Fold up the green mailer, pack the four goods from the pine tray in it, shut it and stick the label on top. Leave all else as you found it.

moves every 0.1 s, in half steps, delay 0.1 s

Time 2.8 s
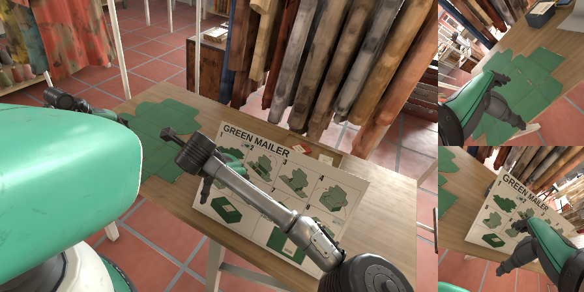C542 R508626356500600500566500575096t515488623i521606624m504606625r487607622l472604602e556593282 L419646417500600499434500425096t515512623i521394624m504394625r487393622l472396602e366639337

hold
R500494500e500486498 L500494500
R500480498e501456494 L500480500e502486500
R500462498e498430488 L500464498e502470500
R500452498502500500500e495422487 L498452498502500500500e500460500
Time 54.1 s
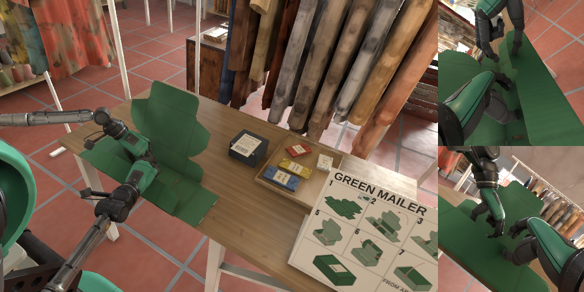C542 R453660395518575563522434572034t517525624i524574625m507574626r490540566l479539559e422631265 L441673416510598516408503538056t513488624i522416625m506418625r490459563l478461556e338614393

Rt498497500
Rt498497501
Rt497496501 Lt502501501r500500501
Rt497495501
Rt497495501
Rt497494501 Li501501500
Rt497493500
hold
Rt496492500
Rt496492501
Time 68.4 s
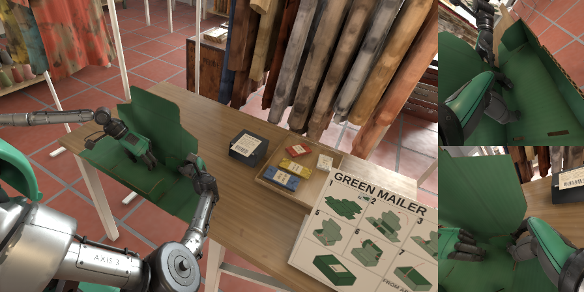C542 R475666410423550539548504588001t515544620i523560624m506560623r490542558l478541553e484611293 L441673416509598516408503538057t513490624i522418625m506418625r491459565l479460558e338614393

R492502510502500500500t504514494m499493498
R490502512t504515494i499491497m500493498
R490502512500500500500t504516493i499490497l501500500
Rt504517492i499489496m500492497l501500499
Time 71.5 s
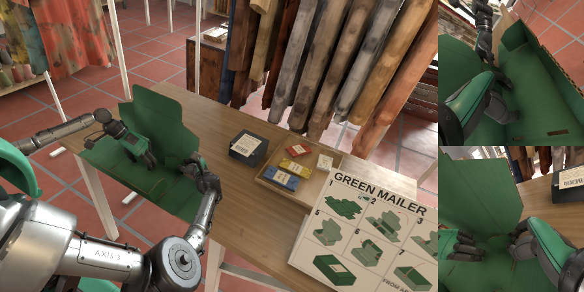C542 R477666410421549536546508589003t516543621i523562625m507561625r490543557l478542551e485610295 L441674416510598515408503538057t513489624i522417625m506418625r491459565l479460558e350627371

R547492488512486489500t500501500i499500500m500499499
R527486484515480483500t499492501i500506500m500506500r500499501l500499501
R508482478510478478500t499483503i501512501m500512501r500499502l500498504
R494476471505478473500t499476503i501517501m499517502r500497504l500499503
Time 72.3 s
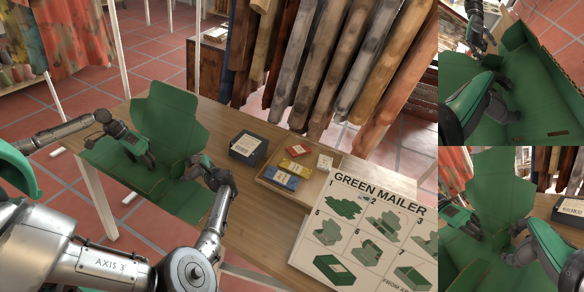C542 R483659399431568523522490597047t515517624i523580626m506579625r490540563l479539556e491604288 L441674416510598515408503538057t512490624i522418625m506418625r491459565l479460558e350627371

R480476471500476471500r500500502l500500501 L486478503498496500500e466494525
R478478480500478471500r500500502 L469450508e443488542
R471482488500478471500l500501501 L449438512496496499500t501501500m500499500r499500501l500501501e435488540
R467486497500478471500 L440458516487488497500e442494518
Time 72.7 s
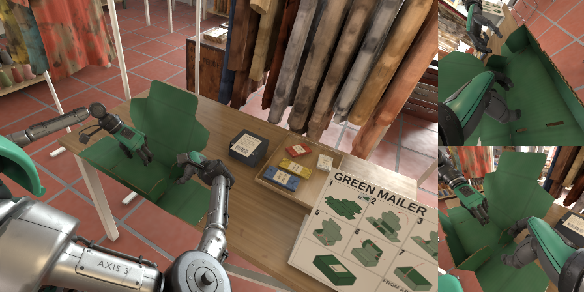C542 R478654392447584512500486599050t515515624i523579626m506579625r490540566l479538558e495597282 L436667417509598515407503536056t514488624i523417625m506418625r491459565l479460558e343626376

R466490503500478469500l500501501 L441478522478482494500l500500501
R467492507500478469500 L444492526474478493500r500500501
R465494509498478472500 L446496527474476491500
R465492509498478470500 L444498528474476491500
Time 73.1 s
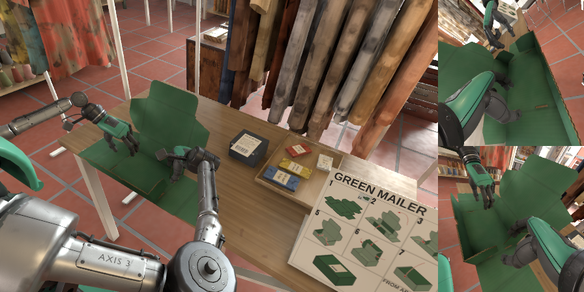C542 R471652392466594505481488597050t515514624i523579626m506579625r490540566l478539559e497593284 L424662421513599501403512522057t515489624i523417625m506417625r490459566l479461559e332626377

R465492507500478469500 L444498528472476493500
R463492508500478471500e503494526 L444498528472476493500
R461494510498480472500 L446498525474476493500
R457502519499484476500 L446500525474476493500
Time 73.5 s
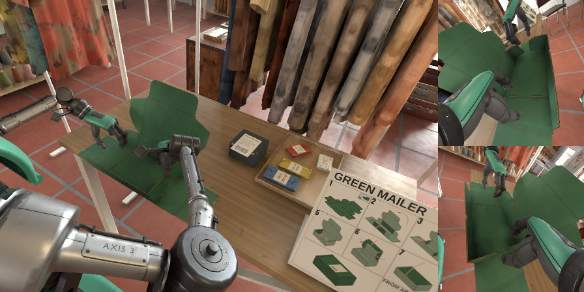C542 R464651394488599501463495593050t515515624i523579626m506579625r490540566l478539559e497592289 L412661427521596483402521500057t515489624i523417625m506417625r490459566l479461560e326626375

R451512528500488482500 L449500529474476493500t500499500i500502500m500501500
R445526542500492490500 L461500530474476493500t500495500i500503500m500502500r500500499
R443538549501496496500 L476498532474476493500t500499500i500501500r500501500
R453550540 L495498536476474495500
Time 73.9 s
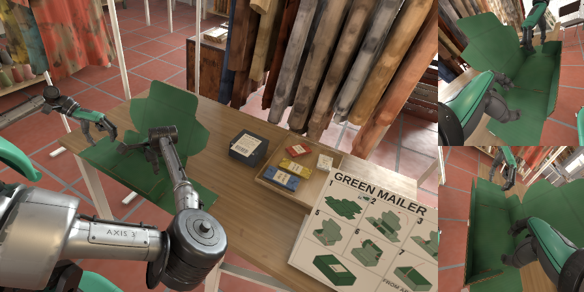C542 R453655401500600500455500589050t515515624i523579626m506579625r490540566l478539559e494596299 L403661432530590470406524477053t515487624i523419625m506419625r490460566l479461559e322626374

R471560526 L512500538476474495500
R486566511500500500500 L523500540476474495500
R496566501 L527498541479472496500r500499500
R500550498 L527498541479472496500
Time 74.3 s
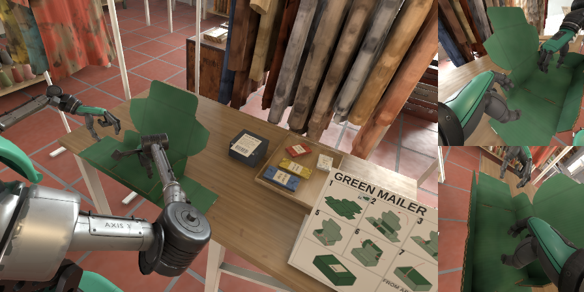C542 R447668406500600499455500589049t515515624i523579626m506579625r490540566l478539559e488603307 L406661441541582460413522455054t515488624i523419625m506419625r490460566l479461559e326626377

R500534500 L527500541478472494500
R500526500 L527500541478472494500
R503530495 L525500542479472496500
R503532493i501504500 L527500543477472497500
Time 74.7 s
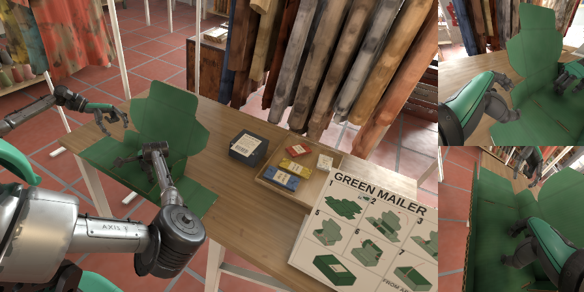C542 R447672407500600501455499589049t515513624i523576625m506579625r490540566l478539559e486605308 L412660449553573457426516435054t515488624i523419625m506419625r490460566l479461559e333624380

Rm500501501 L530502545476472495500
Ri501505501 L530502545478472494500
R503532493i501506501m500502501 L529504543478472494500
L536518544480478492500
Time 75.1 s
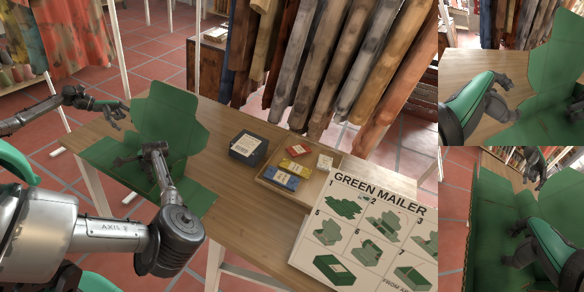C542 R447672407500600501455499589049t515513624i524576625m507578625r490540566l478539559e486606308 L418660459565563457441506419054t515488624i523419625m506419625r490460566l479461559e339621384

Rt500502500i501507501 L544536536483486489500t500502500i500498500m500497500
Rt500502501i501508501 L544552507487492488500
Rt500503501m499503501 L537558480492496489500
Ri501509501m499503502 L523540481
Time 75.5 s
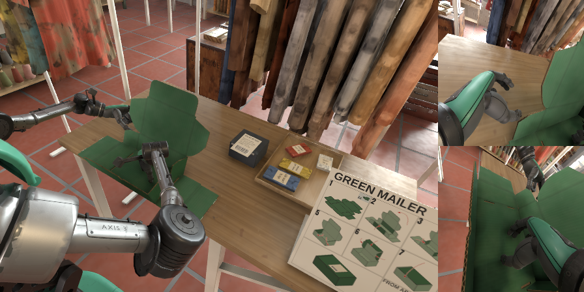C542 R447672407500600501455499589049t515513624i524576625m507578625r490540566l478539559e486606308 L427668462574551456449500414058t515489624i524417625m506417625r490460566l479461559e349614391

Ri500510501
L501504504500500500500
Rm500503501
Ri501509500
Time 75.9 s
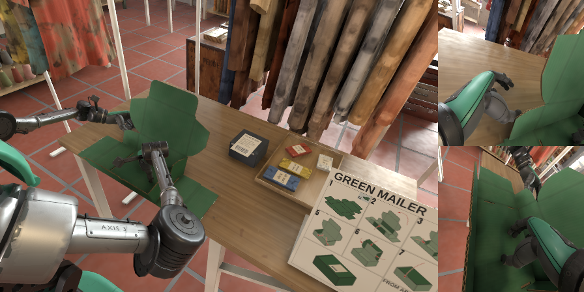C542 R447672407500600501455499589050t515514625i524578625m506579625r490540566l478539559e486606308 L428670460575550456450500414058t515489624i524417625m506416625r490460566l479461559e352614391

hold
hold
R503530493t500503500m500504501 L487494484500510500500t500501500i500499500
Ri500505501 L472484465498518502500
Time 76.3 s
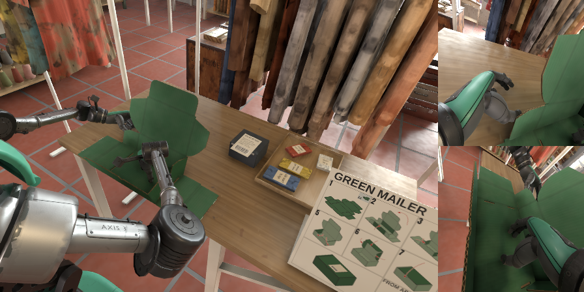C542 R447672407500600501455499589052t515514625i524582625m506579625r490540566l478539559e486606308 L428670459575550456449500414058t515490624i524417625m506416625r490460566l479461559e352614391

R503528493i500504501 L478484453498522502500
Ri500503501 L494486450496524501500t500497500i500503500m500502500
L506492458489520504500t500496500i500505500m500504500
Rt500504500i500501500m500499500 L512500467482514510500m500504500
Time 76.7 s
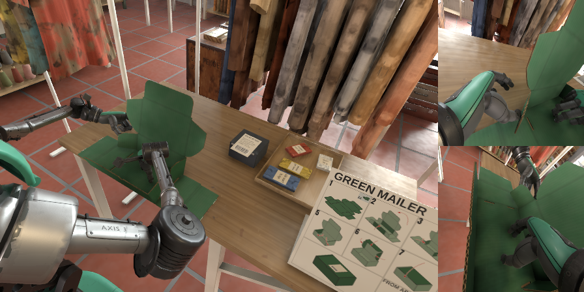C542 R447672407499600501455499589052t515514625i524582626m506580625r490540566l478539559e486606307 L424666449566550444436498423055t514487624i524418625m506417625r490460566l479461559e346620385

Rt501508499i499497499m500496499r500500498l501500499 L516504478474510513500t502493500i500503500m500503500r500500499
Rt501512498i499495499m500494499r500500497l501500497 L517506484471508516500t503484498i500507499m500507499r500500497l500500497
L516506489471504516500t503480496i499510499m500509498
Rt501511499m500498500r500500497l501500497 L516508489475502515500t501502501i500501501m500501501r500500501l500500501
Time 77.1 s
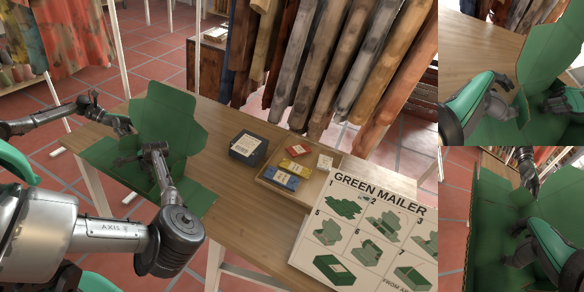C542 R447672407500600501455499589049t515514624i524582625m506575625r490540564l479539557e486606308 L427667443556544430432477431036t515475623i523425625m506424624r490460564l479461558e348617388

Rt501507500m500501500r500500497 L514506487486500511500t500507502i500501501m500502501
Rt501505500i500497500m500502500l500500498 L511504485497496505500t500504502m500500501l500500502
Rt500503500m500503500r500501497l500501499 L509504484510492498500t501492499i500504499m500504499r500500498l500500498
Rt500502500i500498500r499501499 L509502484517490492500t502484496i500507498m500507498r500500497l501500497
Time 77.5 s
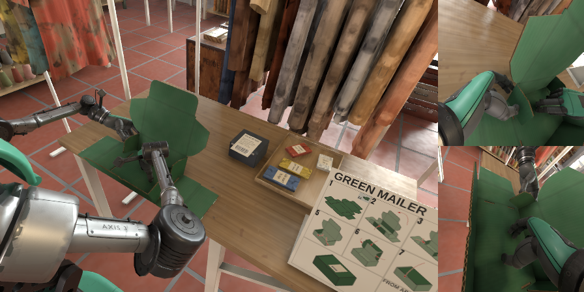C542 R447672407499600501455499589048t515516624i524582625m506575625r491540561l479539555e486606308 L429667440554541427434467433035t514477624i523427625m506427625r490460566l478461559e350617388

Rt500501500l500501501 L509500486518488490500t503475492i499513497m500512497r500500497e465536458
Rm500502501r500500502l500500502 L510500488518490490500t504471488i499516496m500514495r500500497l501499498e460528465
Ri500499501r500500502e500500500 L510500488516492491500t503479491r500500497l501499498e470520472
Rt500501501r500500502l500499502 L510500490514492491500t502485494i499513497m499512496l500500498e478516474
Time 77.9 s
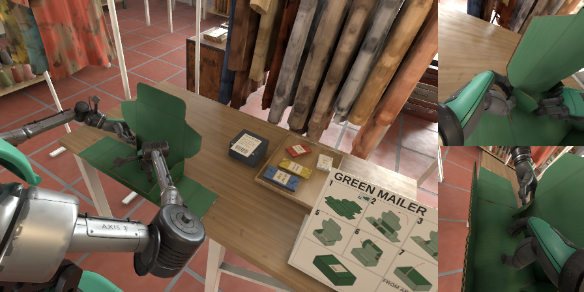C542 R447673407500600501455499589049t515515624i524581625m506577624r490541561l479540555e486606308 L430667437563548439439482423003t516455618i523437623m506437622r490460562l479460556e343624379

Rr500500502 L512500489513492491500t502487495r500500497l500500498e483512477
Rl500500502 L512500489511494494500l500500498e486510480
Rt500501500 L514500489509496494500t502484492m500508498r500499497l500499498e489508486
Rr500500501 L514500491507496494500t503481491i499512497m500511497l500499498e492506489
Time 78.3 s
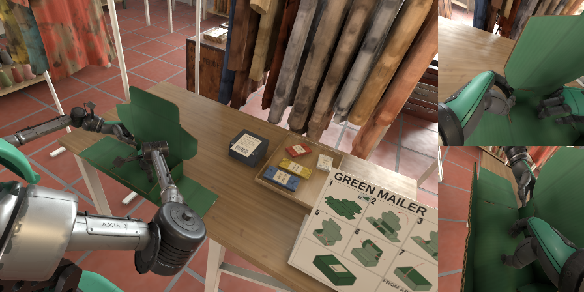C542 R447672407500600501455499589049t515514624i524580625m506577625r490541564l478539558e486605308 L431667437569550448443493418000t516455619i523441623m505441621r490460559l479460553e338627374

L515500493i499512496e493502495
L515500495502500498500t503480491i498513496m500512496r500499499l500499499e496500503
L516502497t503479490i498513495m500513495e500500502
L516500497500500500500e504500501
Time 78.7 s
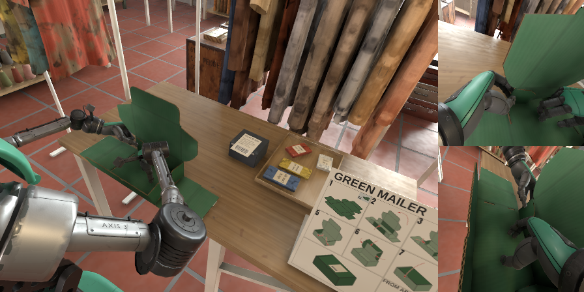C542 R447672407500600501455499589050t515512624i523578625m506577625r490541564l478540558e486605308 L432667437571550451445496417000t516455620i523442624m506442623r490459557l478458551e336628374

L516500497500500500500t502478489i498514495r499499499
L516500497500500500500
hold
hold
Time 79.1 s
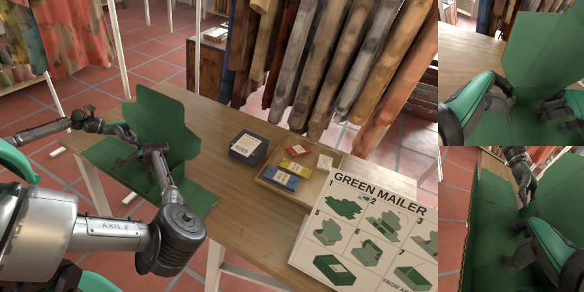C542 R447672407500600501455499590051t515512624i523578625m506577625r490541564l478540558e487605308 L433667437572551452446497416000t516454621i522441624m507442623r490458556l478458551e336627374

L513502493
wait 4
L503502495498506500500t501489495i500507497m499506497
L494502501494510501500t500499500i500501500m500501500
L484502513491506504500t500501500i500499500m500499500
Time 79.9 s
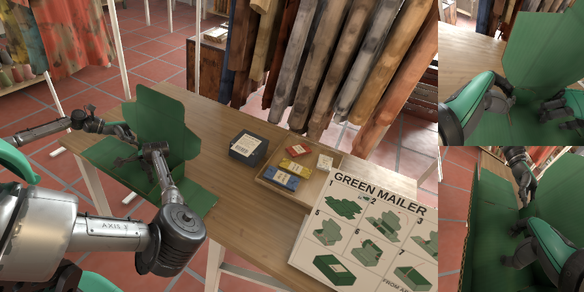C542 R447672407500600501455499590051t515512624i523578625m506577625r490541564l478540558e487605308 L432667437571550451445496417000t516455621i522441624m506442623r490458556l478458551e336627374

L475500526489500506500t500501500i499499500m500499500
L466496535500504502500t500501499i499498499m500499499
Rt500504500 L463494536511510494500t500500499i500501500m500501500
L448492517515508495500t499511502i501494501m500494501r500502503l500500502
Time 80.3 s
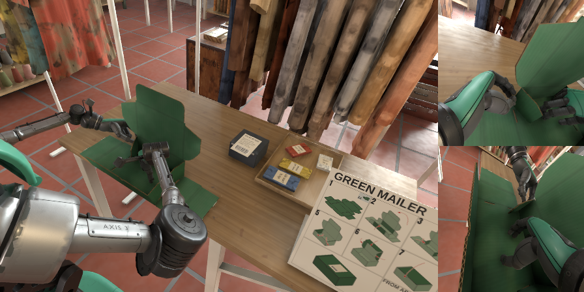C542 R448672407499600501455498589051t515513624i523579625m506578625r490541564l478540558e487605308 L427667441568550446442492419002t516456621i522439624m506440624r490458556l478458551e336625379

Rr500500499l501500499 L431494494513500502500t499519503i501488501m500487501r500502506l501502505
L416494477509494504500t499524503i501482500m500482501r500502506l500501503
Rt500504500 L409494466507492507500t500521502i501484500m500484501r500500503l501502505
L413496453506490507500i501491500m500491501r500500502
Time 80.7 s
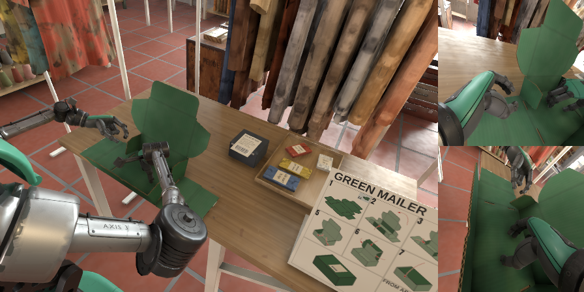C542 R448672407499600501455498589051t516512624i523578625m506578625r490541564l479540557e487605308 L413665440568554451441500419031t515474624i523427625m507428625r490460561l478460555e324627374

L423498442503488505500t500507500r500500502
Rr500500501l500500501 L433502432501488504500m500499500r500500502l500500502
Rt500503500 L439506423501488504500r500500502
L444506416500488502500r500500502
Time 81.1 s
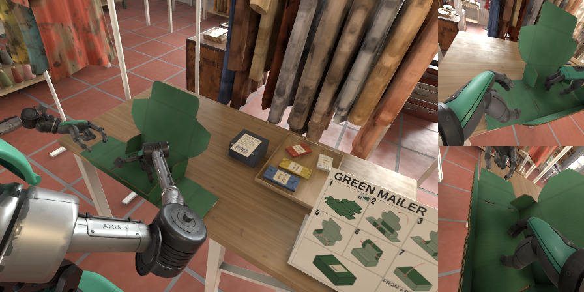C542 R448672407499600502455498589051t516512624i523578625m506578625r490541564l479540557e487605308 L395664428569560459449500414053t515487624i524418625m507419626r490460564l479461559e306627357

L449508412500488502500
L463516412501486504500
L482522414501484506500t500503500i500498500m500498500
L522520428501484504500
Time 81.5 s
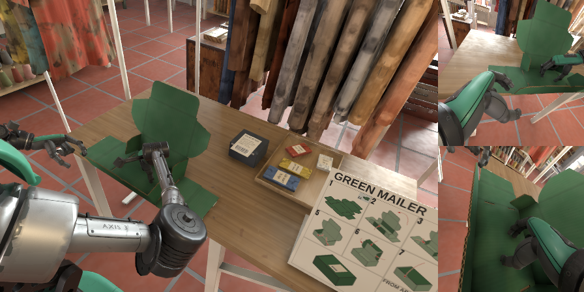C542 R448672407499600502455498589051t515512624i523578625m506578625r490541564l479540558e487605308 L384666409571563468458501409054t515487624i524418625m507418625r490460566l478461559e294622334

L555512450500486502500
L544504475
L517502494498498500500
hold
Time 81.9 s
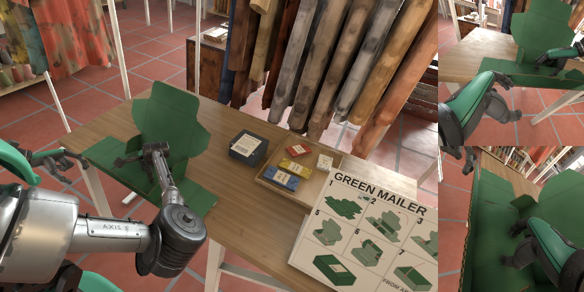C542 R448672407499600502455498589051t516512624i523579625m506578625r490541564l479540558e486605308 L391669397572564475467501406058t515490624i524417625m507417625r490460566l478461559e298621321

Rt500504500
hold
Rt500504500
hold
L501498504
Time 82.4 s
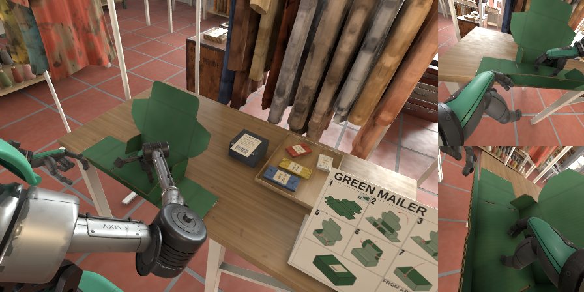C542 R448672407499600502455498589051t516512624i523579625m506578625r490541564l479540558e487605308 L391669397572564475467500406058t515490624i524417625m507417625r490460566l478461559e299622321

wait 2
L502502502
hold
Le514504489
Le533508473
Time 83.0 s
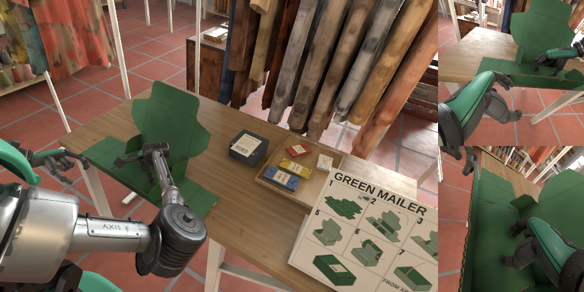C542 R448672407499600502455498589051t515512624i523578625m506578625r490541564l479540558e487605308 L391669397572564475467500406058t515490624i524417625m507417625r490460566l478461559e299622321

Le548512466
Le554512466
Le553510469
hold
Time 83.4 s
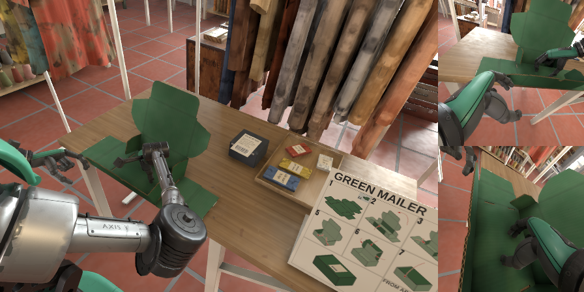C542 R448672407499600502455498589051t515512624i523578625m506578625r490541564l479540558e486605308 L391669397573564475467500406058t515490624i524417625m507417625r490460566l478461559e308624315

Le513502493
hold
hold
L514494528500506500500t500501500i500499500m500499500e482510542
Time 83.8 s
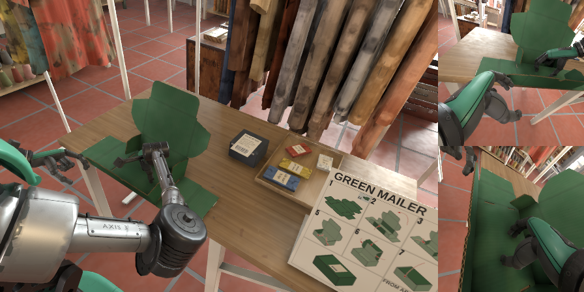C542 R448672407499600502455498589051t515512624i523578625m506578625r490541564l479540558e487605308 L391669397572564475467500406058t515490624i524417625m507417625r490460566l478461559e313625312

L528488549500510500500e466520585
L540488553500510500500e478520590
Rt500505500r500500499l500500499 L545490542502508500500t500496500i500503500m500503500e502518567
Rt500505500 L544492526507502496500t500494500i500505500m500505500e508510537
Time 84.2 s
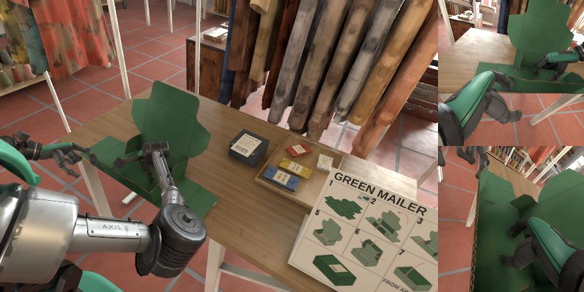C542 R448672407500600502455498589051t515512624i523578625m506578625r490541564l479540558e487605308 L396667404571564471462500408059t515491624i523417625m507416625r490460566l478461559e308628326

Rt500504500 L539498510515496493500m500505500e500502512
L535502501520490490500t500495500i500502500m500502499e502498491
L532506497520490488500t501487499i500505500m500506499r500499498l501500498e507500482
L528506496514494491500t502477495i500511498m499511497r500500497e505500493
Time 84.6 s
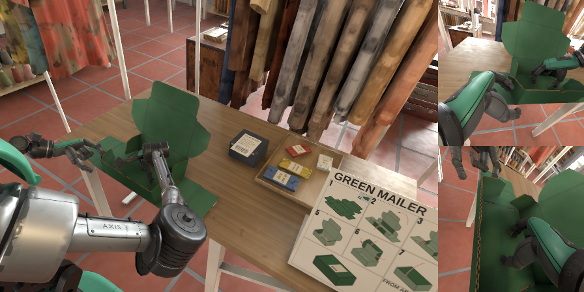C542 R448672407500600502455498589051t515512624i523578625m506578625r490541563l479540557e486605308 L405666408574563479464511407048t515485624i523423625m507421625r490460566l478461559e309629330

Rr500500501l500500501 L526506497509498494500t503467489i499517496m499517495r500500497l501500497e499502506
L522504499500504500500t502472490i499517496m499516496r500500497
L520504500495510505500t501485495r500500497l501500498
L521500502491514506500t501497501i500505500m500502501r500500497l500500498
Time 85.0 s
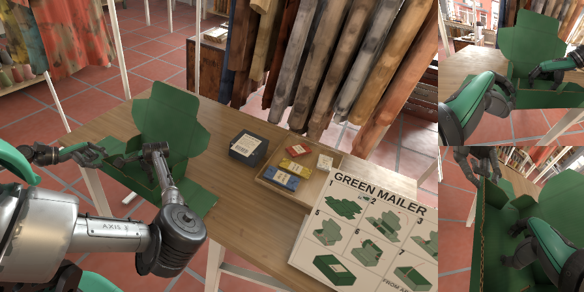C542 R448672407500600502455498589051t515512624i523578625m506578625r490541564l478540558e487605308 L410667407577561484466519408004t516457617i522437623m506438621r490460562l479461557e310629330

L524502499489514506500t501503503i501500501m501496503l500500498
L524504499489512506500t502508504i501496502m501493503r500499498l500499498
L525504495491510506500i501499501m500498502r500498499l500499499
L525506491491508506500t504506504i501500501m500500501r500499501l500500501
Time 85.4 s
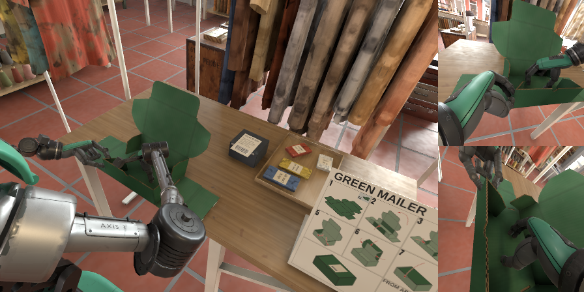C542 R448672407500600502456498590051t515512624i522578625m506577625r490541564l478540558e487605308 L411666407573563473457512410006t512459619i523439624m506437623r490460560l479460554e311631336

Rt500504500 L521506494491508506500t503500502r500500502
L510502498493506506500t500495499m500501500
L506502499496504503500t500492498i500502500m500503500
L505500497498504502500t500491498i500503500
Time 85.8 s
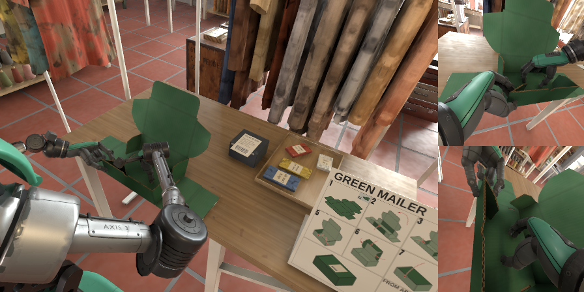C542 R448672407499600502455498589051t515512624i523578625m506578625r490541564l478540558e487605308 L415667405569564466452505413013t514466623i524438625m506437624r490459561l478460555e313631339

L504500497t501492497m500503499
L504502497498502500500t501491497i499505499m500503499
L503502495t502491497i499505499m500504499
L503500495t502492498i499505499
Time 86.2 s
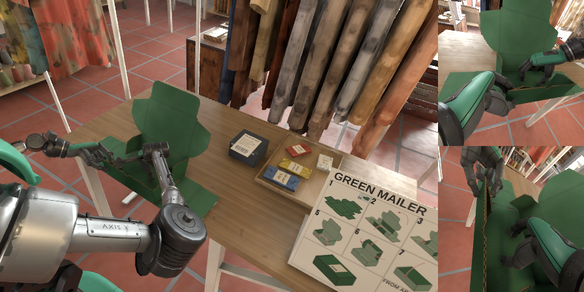C542 R448672407500600502455498590051t515512624i523578625m506578625r490541564l478540558e487605308 L415667404567564464450504414005t513461621i524440625m506441623r490459561l478460555e313631339

L504500497t502492497m500503499r500499499
Lt503490497i499506498m500504499
Lt503489496i499506498m500505499
Lt503487496i499507498l500499499
L504502499t503486495i499508498m499506498
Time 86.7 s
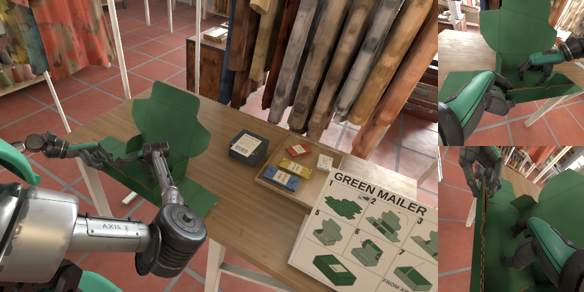C542 R448672407500600502455498590051t515512624i523578625m506578625r490541564l478540558e487605308 L415667403567564464450504414001t512459622i523442625m506443624r490458560l478459554e313631339

Lt504484494r500500499
Lt504483493i499510497m499508497
Lt504482492l501500499
Lt504480491i498511496m500509496r500500499
hold
Lt504478490i498512496m500509496r499499499l500500499
L504502499t503483493i499509497m500507497r500499499
L501502504500496500500t501494498i500503499m500503499r501500500
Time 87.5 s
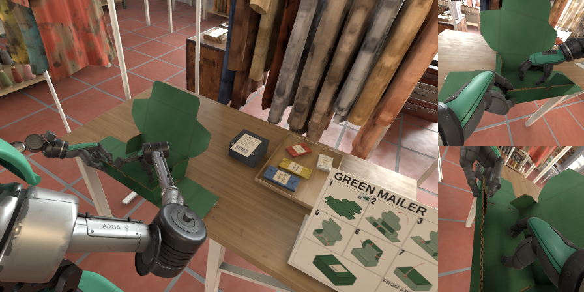C542 R448672407500600502455498590051t515512624i523578625m506578625r490541564l478540558e487605308 L415667403567564464450504414000t512459622i523443625m506444624r490458558l479459553e313631339

L494502511500490500500t500500499i499500500m499500500r500501501l500500501
L485502517504492497500t500501500i500499500m499499500
L474502522505496497500t500498500m500500499
L460498523500496500500t500498500m500499500
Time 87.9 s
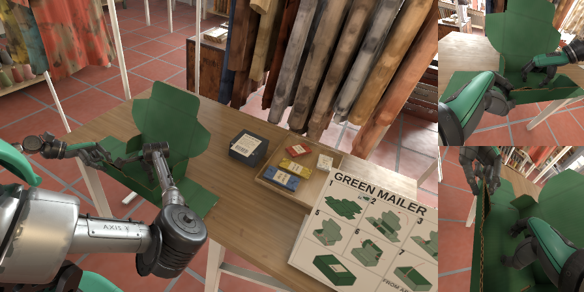C542 R448672407499600502455498590051t515512624i523579625m506578625r490541564l478540558e487605308 L413667404570564468454505411005t512462623i523442626m505443624r490459559l478459553e312631337

Rt500505500 L451494520495496505500t500499499i499498499m500497500
Rr500500499l501500499 L454494516502500508500t500509500i499491500m500491501r500500502l500500501
Rt500504500 L466496511512506508500t501517501i500486500m501485501l500500502
L476498511522514506500t502521502i501483500m501482501
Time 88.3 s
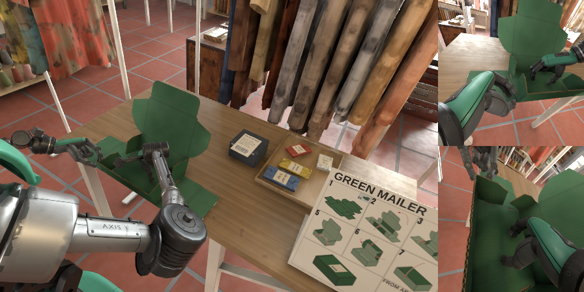C542 R448672407500600502455498590051t515512624i523578625m506578625r490541564l479540558e487605308 L403666408568567470455506411015t512466623i523435625m506437624r490459560l478459554e306629337

L480498510526518507500t502519501i501484500m500483500r500500502l500500502
L480498510528520507500i500490500m500490500
L482498510530520506500t501507500m500495500r500500502l500500502
L482500510530520506500r500500502e478486513
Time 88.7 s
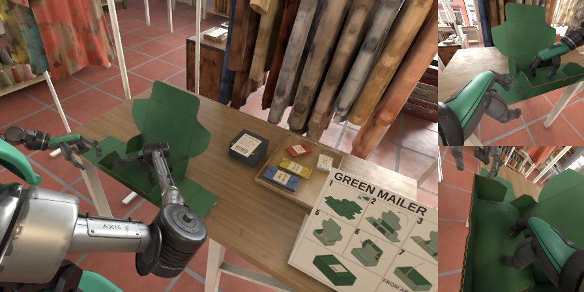C542 R448672407500600502455498589051t515512624i523578625m506578625r490541564l479540557e487605308 L398665410561575475444518419053t514486624i524418625m506419625r490459562l478459556e299626341

Rr500500501l500500501 L482498510530520506500r500500502
L482498510530520506500r500500502l501500501
L481500508529520504500
L479500508529520504500r500501501l500501501
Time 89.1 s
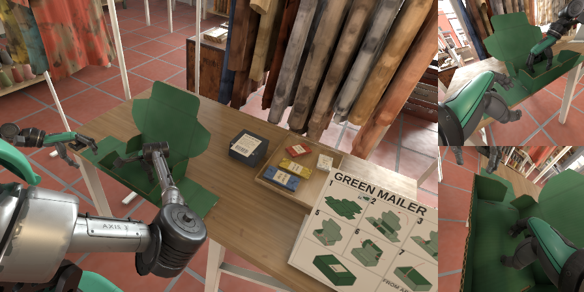C542 R448672407500600502455498589051t515512624i523578625m506578625r490541564l479540558e486605308 L393665412554583485432532434057t515489624i523418625m506417625r490459565l478459558e294622344

L480500510530520506500r500501501l500501501
L482498510530520506500
L481498508530520506500
L481500508530520506500
